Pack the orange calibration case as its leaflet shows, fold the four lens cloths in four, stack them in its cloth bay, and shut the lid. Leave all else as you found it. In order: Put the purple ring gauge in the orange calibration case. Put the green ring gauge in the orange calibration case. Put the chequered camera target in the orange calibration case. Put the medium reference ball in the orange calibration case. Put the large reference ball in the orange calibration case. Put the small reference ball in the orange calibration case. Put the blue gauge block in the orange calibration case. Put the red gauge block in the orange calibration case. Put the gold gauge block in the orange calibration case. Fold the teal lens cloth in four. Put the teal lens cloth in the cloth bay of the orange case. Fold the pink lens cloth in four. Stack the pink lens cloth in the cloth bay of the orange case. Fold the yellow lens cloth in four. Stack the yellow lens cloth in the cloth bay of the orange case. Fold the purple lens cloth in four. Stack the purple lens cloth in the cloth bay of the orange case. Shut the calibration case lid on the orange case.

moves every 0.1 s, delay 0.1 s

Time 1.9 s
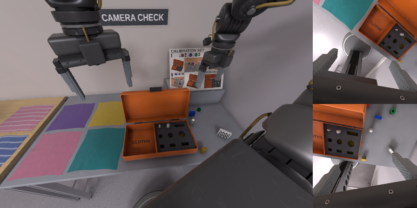C543 R556563349500600500587500549110e603485306 L467543307500600500587500549110e436469242 E471543

hold
E510504
E534513
E567525
E599537
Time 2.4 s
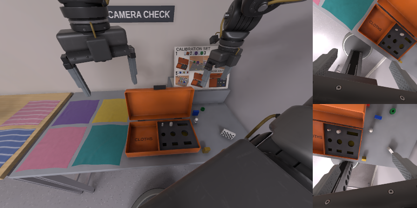C545 R565562345500600500591500542110e608484298 L473542309500600500591500542110e438468247 E475545

E620545
E624547
E610542
E581531
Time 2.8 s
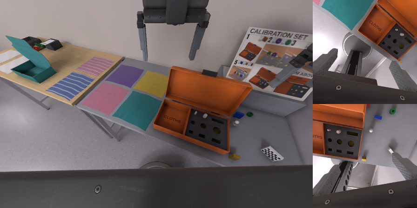C555 R611559303500600500600500495110e628481242 L513539315500600500600500495110e453465276 E503555

hold
hold
hold
hold
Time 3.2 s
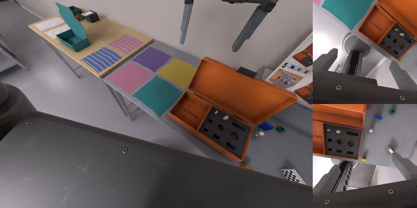C560 R623557279500600500597500474110e627479216 L530537311500600500597500474110e463463286 E515560

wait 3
E493498
E471492
E438483
E405474
